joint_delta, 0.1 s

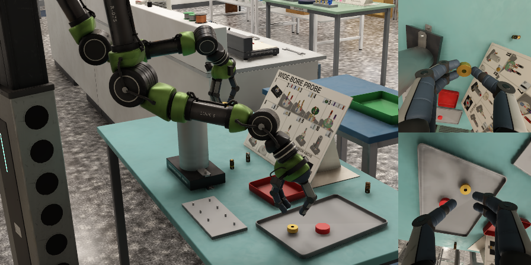R joints 53 -1 82 -12 -41 -151, 344 -573 836, 11 4 -99, -28 96 0, 30, tips 0 -24 146, 12 23 147, -12 23 147. L joints -34 17 80 -23 -64 -142, 557 -57 957, 0 0 -100, 100 -1 0, 19, tips 0 19 145, 12 -17 146, -12 -17 146. Torso joints 785. Base. Camera -589 -1435 1511, 56 75 -34, 79 -61 -5

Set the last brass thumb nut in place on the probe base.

R500502487496512504501t500500500i500501500m500500500 L501499503501499499485t500491497i500508497m500508497 B500500500
